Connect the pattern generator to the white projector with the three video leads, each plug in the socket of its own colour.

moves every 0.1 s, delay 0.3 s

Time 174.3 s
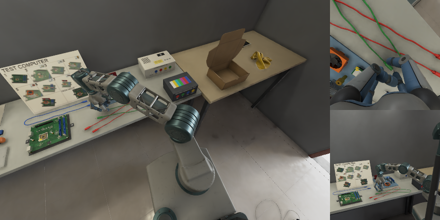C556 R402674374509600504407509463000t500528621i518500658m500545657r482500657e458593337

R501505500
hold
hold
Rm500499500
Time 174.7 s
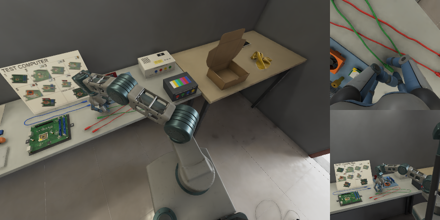C556 R402677374509600504408509463000t500528621i518500658m500545657r482500657e456595337

hold
Rm500499501
Rm500499501
Ri488500496r511500497
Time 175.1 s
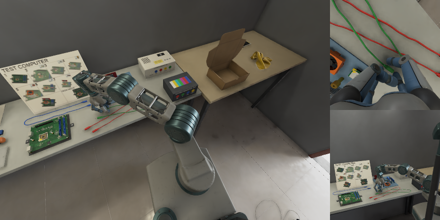C556 R402678374508600504407509463000t500528621i518500658m500545657r482500657e457595337

R500501500i483500491m500500499r516500492
Ri483500491r516500492
Ri484500490m500501499r517500490
Ri484500490r516500490
R500500500m500501500
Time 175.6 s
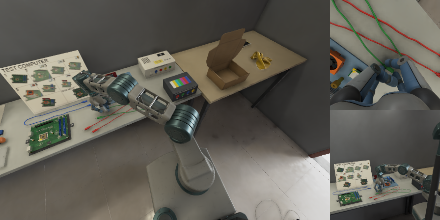C556 R402678374508600504407509463000t500528621i511500655m500545658r489500656e457595337

Rm500501501
hold
Rm500501502
hold
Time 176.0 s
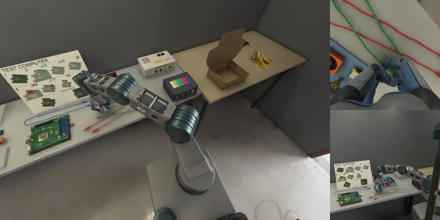C556 R402678374508600504407509463000t500528621i510500655m500545657r490500655e457595337

hold
R501491501500501500500
R503480502499503501500
R508470504499507503500m500499499
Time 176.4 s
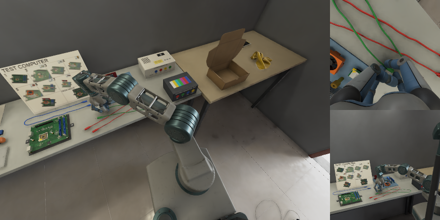C556 R402677374508600504407509463000t500528621i510500655m500545658r490500655e457595337

R512466507498511506500
R515469510498514507500e531485513
R515474510498515507500
R514478509498515507500
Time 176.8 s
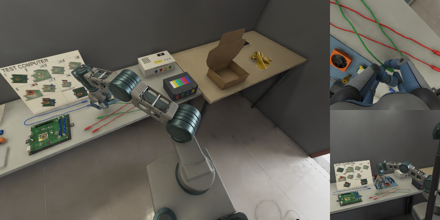C556 R404668375505600502405506470000t500528621i510500655m500546658r490500655e460591338

R515481508498514508500
R514484509498513507500
R512486508499511506500
R508490505500508504500
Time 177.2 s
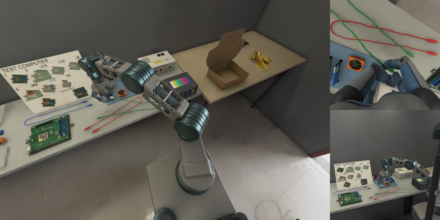C556 R410658379495600500401495491000t500528621i510500655m500545658r490500655e473584342

R506493503500506503500
R504496502
hold
hold
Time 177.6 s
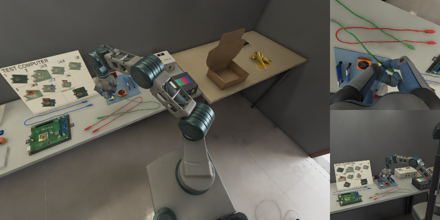C556 R414653382487599501401487506000t500528621i510500655m500545658r490500655e482578343

Rm500513500
Rm500519501
Rm500519500
Rm500519499
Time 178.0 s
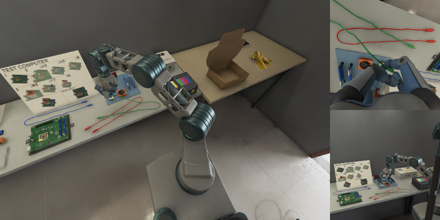C556 R414652382486599501401486508000t500528621i510500655m500545658r490500655e483577343

Rm500519498
Rm500519497
Rm500519495
Rm500519494
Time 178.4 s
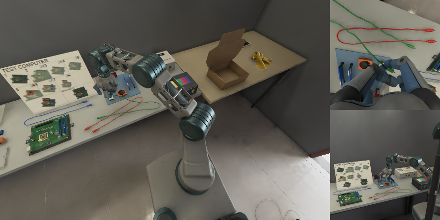C556 R414652382486599501401486507021t500528621i510500655m500568658r490500655e483577343

Rm500519493
Rm500514495
Rm500511496
hold
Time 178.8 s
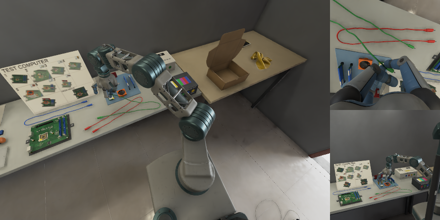C556 R414652382487599501401486507044t500528621i510500655m500591653r490500655e483577343

Rm500494505
Rm500505498
Rm500509496
Rm500512494
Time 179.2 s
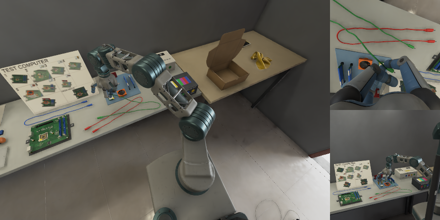C556 R414652382487599501401486507057t500528621i510500655m500604648r490500655e483577343

Rm500509495
Rm500507496
Rm500507496
Rm500506496
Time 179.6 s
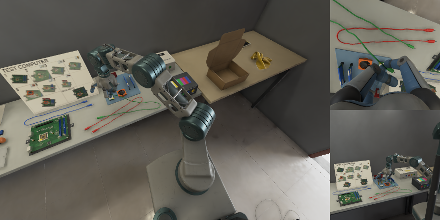C556 R414652382487599501401486507064t500528621i510500655m500611646r490500655e483577343

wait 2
Rm500505496
hold
Rm500505496
Rm500505496
Rm500505496
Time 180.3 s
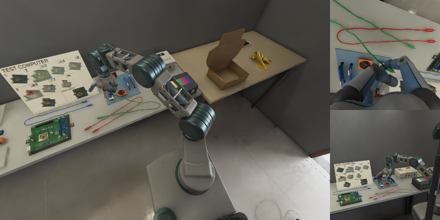C556 R414652382487599501401486507073t500528621i510500655m500620640r490500655e483577343

hold
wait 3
R508499507500503501500
R519499515500506502500
R531498524500510503500
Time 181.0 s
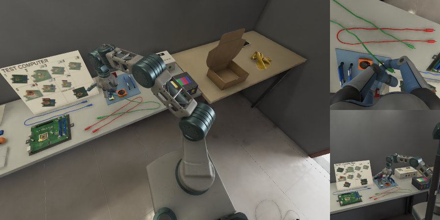C556 R414652382487599501401486507079t500528621i510500655m500625636r490500655e483577343

R538497529500512503500
R541497532501514503500
R542498533501514503500
R542498532501514503500e531498507
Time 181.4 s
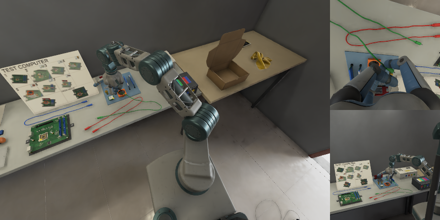C556 R424652389484599503403483518079t500528621i510500655m500625636r490500655e489575345

R542498532501514503500
R542498532502514503500
R542498532502514503500
R542501532502513503500
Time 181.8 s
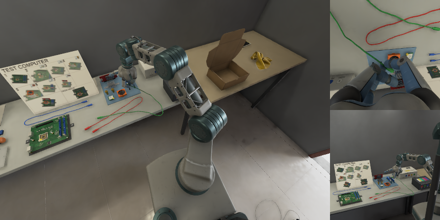C556 R442651403481598508410479537079t500528621i510500655m500625636r490500655e503573348

R542503532502513503500
R541506532502514503500
R540509532502514503500
R541511532502514502500
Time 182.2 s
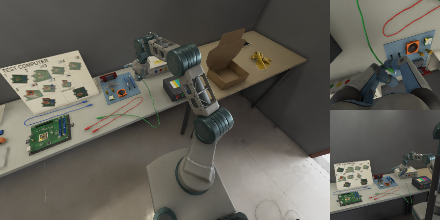C556 R460651417478596515420474554079t500528621i510500655m500625636r490500655e514572350

R541511531503513502500
R540511531503513502500e519511509
R541512531503514502500
R540512531503514502500
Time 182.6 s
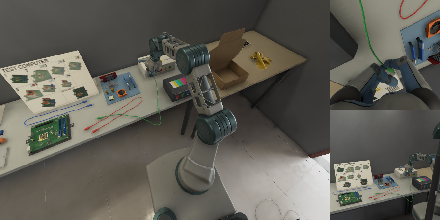C556 R477655430478595522434469568079t500528621i510500655m500625636r490500655e523573354

R539512531503513502500
R540515530503511502500
R540518528503510501500
R535520523502507501500
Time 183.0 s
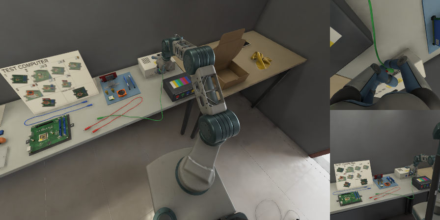C556 R494660443481594530449465579079t500528621i510500655m500625636r490500655e530578358

R528520518502504500500
R521517512501502500500
R514512507
R507506504
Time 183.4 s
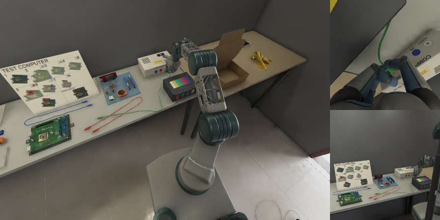C556 R511667454483592535460461583079t500528621i510500655m500625636r490500655e536584364

R503503501
hold
hold
hold
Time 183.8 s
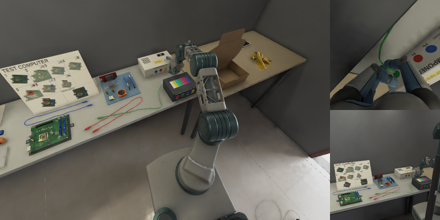C556 R516672457483592535461461583079t500528621i510500655m500625636r490500655e539589367

hold
R499499502499500500500
R499498505498500499500
R498498507497500498500
R498499507
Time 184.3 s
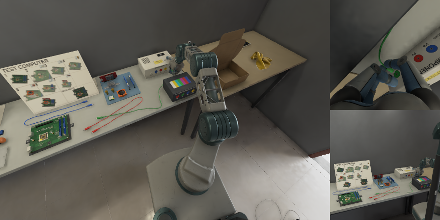C556 R516672457484592535461461583079t500528621i510500655m500625636r490500655e539589367

R499500507499500499500
R500501506
R498502505
R498501504500500500500
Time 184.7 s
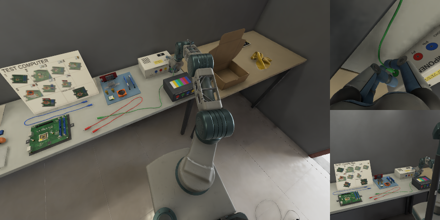C556 R516671460485593532460464585079t500528621i510500655m500625636r490500655e537592370

R499501504
R499499504
R498498502
R499497502
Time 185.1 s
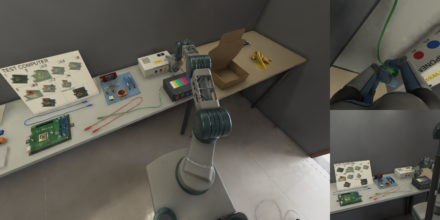C556 R515672462486594532460465585079t500528621i510500655m500625636r490500655e535595372

R499497502
R498497502
R498498502
hold
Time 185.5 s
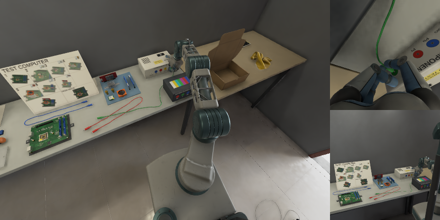C556 R515672462486594532460465585079t500528621i510500655m500625636r490500655e535596372

hold
hold
R498499503
R497499505
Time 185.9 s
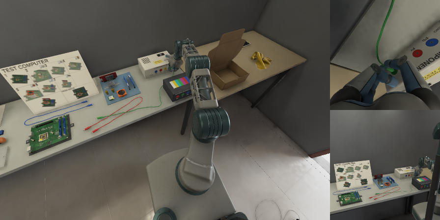C556 R515671463486594532460465585079t500528621i510500655m500625636r490500655e534596372

R496500506
R497500506
R496499507
R495499508
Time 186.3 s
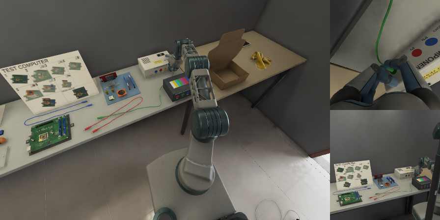C556 R514671463486594531460466585079t500528621i510500655m500625636r490500655e534596373

R495499509
R495499509
hold
hold
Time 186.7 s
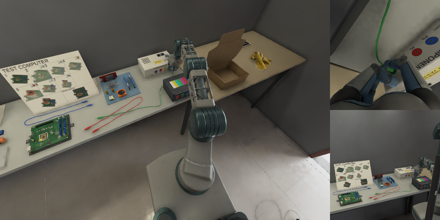C556 R514671465486594531460466585079t500528621i510500655m500625636r490500655e533599374

R498499503
R499499500
R500500499
R500500498
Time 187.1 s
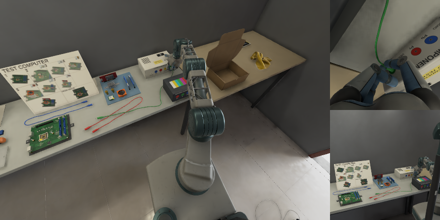C556 R513671465486594531460466585079t500528621i510500655m500625636r490500655e532600375

R500500498
hold
hold
Ri508500500r492500500
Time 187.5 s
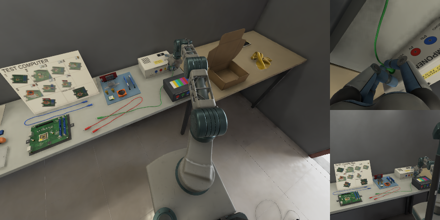C556 R514671464485594532460465585079t500528621i510500655m500625636r490500655e533598373

hold
Rr492500500
Ri508500501r492500501
Ri503500502r498500502
Ri500500502
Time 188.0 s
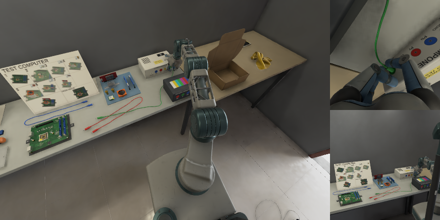C556 R514671464486594532460465585079t500528621i515500654m500625636r484500654e533598373

R500500500i498500502r502500502
Rr502500501
hold
hold
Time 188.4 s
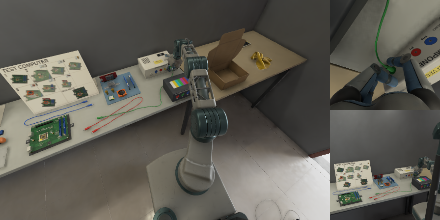C556 R514671464485594532460465585079t500528621i519500656m500625636r480500656e533597373

R499490499500499500500e502500499
R497480497499497500500
R491473491498493499500
R483472485496488498500
R479477481496485497500
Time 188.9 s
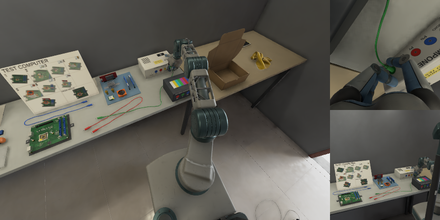C556 R514670464485594532460465585079t500528621i518500657m500625636r482500657e534597373

R480483481496484497500
R481487481496484497500
R481489482496484497500
R481491483496486497500
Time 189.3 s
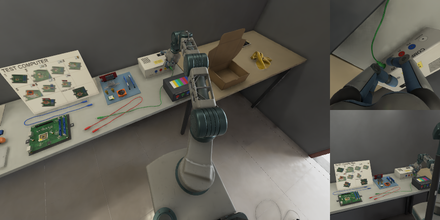C556 R508658459483595526447469579079t500528621i518500657m500625636r482500657e532592372

R484493485497488498500
R488495488498491498500
R492496491498493499500
R496498495
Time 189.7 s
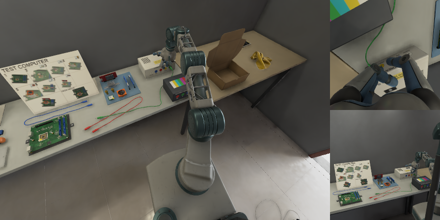C556 R499653451483597517429476566079t500528621i518500657m500625636r482500657e528590372

hold
hold
hold
hold
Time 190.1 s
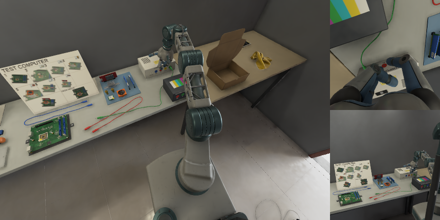C556 R496652447483598513422479559079t500528621i518500657m500625636r482500657e526589371

hold
Rm500488510
Rm500483513
Rm500483513
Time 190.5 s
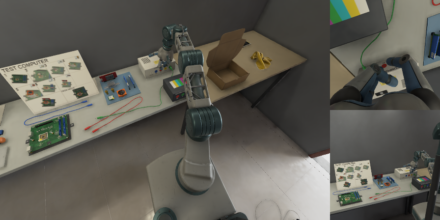C556 R495652447483598512422479559079t500528621i518500657m500625636r482500657e526589371

Rm500482511
Rm500482510
Rm500481509
Rm500481508
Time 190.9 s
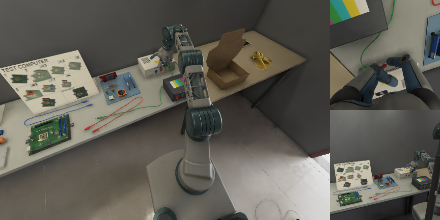C556 R495652447483598512422479559063t500528621i518500657m500610649r482500657e526589371

Rm500480507
Rm500483505
Rm500487503
Rm500492501
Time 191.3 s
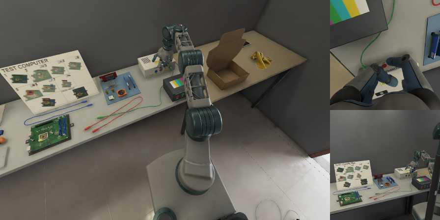C556 R495652447483598512422479559041t500528621i518500657m500587660r482500657e526589371

Rm500494500
R499500500m500494500
R485500495500497499500m500494500
R451502483499491498500m500494499
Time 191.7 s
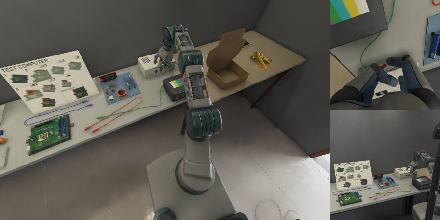C556 R495652447483598512422479559025t500528621i518500657m500572664r482500657e526589371

R405504462498483497500m500494499e445491486
R368506434497475496500m500494499e421483475
R351507404497469494500m500494499e408480459
R357508378498466492500m500494499e408480444
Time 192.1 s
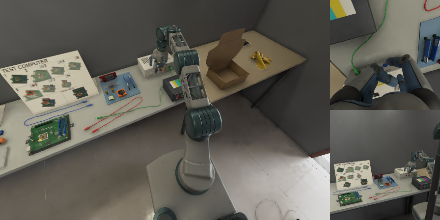C556 R481653443483598510417481552018t500528621i518500657m500564663r482500657e520589371

R378508364500465491500m500494499e418480433
R409507366501467492500m500494498e435482433
R440505386501473493500m500494498e454485441
R466503421501482495500m500494498e471489457
